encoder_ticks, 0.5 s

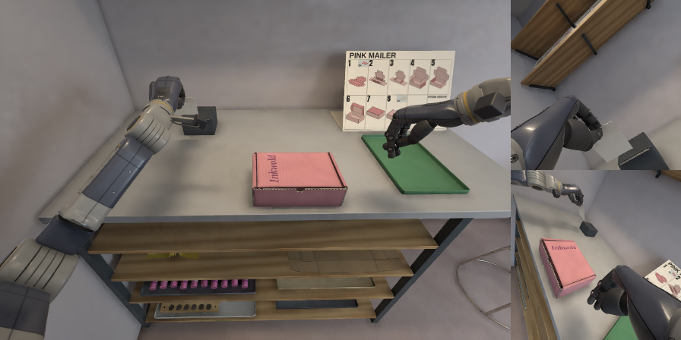R joints 60 83 -44 79 92 -92 -16, 529 -315 1021, 6 15 -99, 81 57 14, 0, tips 14 64 114, 21 43 122, 5 40 119, -13 51 122, -28 53 109. L joints 29 70 -55 73 -4 -35 54, 779 195 1052, 85 0 -53, -53 0 -85, 0, tips 14 -42 123, 17 -52 125, 5 -53 123, -12 -47 120, -27 -50 109. Torso joints 431. Base. Head -1 38. Camera 120 -3 1304, 78 -2 -62, -3 -100 0
2727,2995,1544,2946,3096,1006,1864,0,14,64,114,21,43,122,5,40,119,-13,51,122,-28,53,109,2378,2840,1421,2873,1999,1653,2662,0,14,-42,123,17,-52,125,5,-53,123,-12,-47,120,-27,-50,109,431,0,0,2048,2031,2486

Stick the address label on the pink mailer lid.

2727,2995,1544,2946,3096,1006,1864,0,18,74,109,19,32,117,5,42,121,-13,51,122,-28,53,109,2337,2790,1437,2947,1920,1600,2685,0,19,-65,112,20,-37,118,5,-45,120,-12,-47,120,-27,-50,109,431,0,0,2048,2031,2486
